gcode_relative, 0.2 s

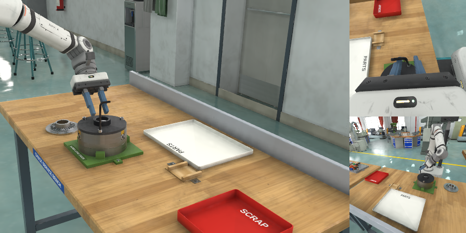R 499 19 166, 2 -70 -71, -100 -3 0, 32. Camera 98 -1075 580, 49 80 -35, 86 -51 4

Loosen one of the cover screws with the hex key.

G91 G1 X-0.4 Y6.1 Z0.3
